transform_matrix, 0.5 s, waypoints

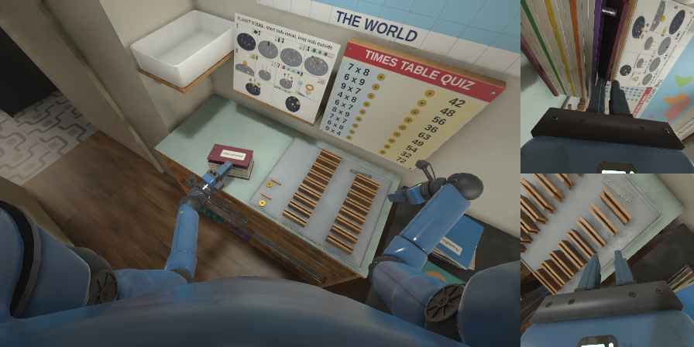R 482 -463 141, 30 24 -92, 47 -88 -8, 28. L 582 178 113, 84 -54 2, -2 1 100, 13. Base. Camera 100 6 857, 52 4 -85, 8 -100 0
right matrix: 0.832 0.470 0.296 0.482 0.410 -0.879 0.244 -0.463 0.375 -0.082 -0.924 0.141; gripper: 0.028
left matrix: 0.536 -0.015 0.844 0.582 0.845 0.008 -0.535 0.178 0.001 1.000 0.017 0.113; gripper: 0.013
base: 0.000 0.000 0.000

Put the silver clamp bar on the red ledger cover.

right matrix: 0.831 0.470 0.297 0.482 0.410 -0.879 0.245 -0.463 0.376 -0.082 -0.923 0.142
left matrix: 0.497 0.002 0.868 0.557 0.868 0.010 -0.497 0.175 -0.009 1.000 0.003 0.139
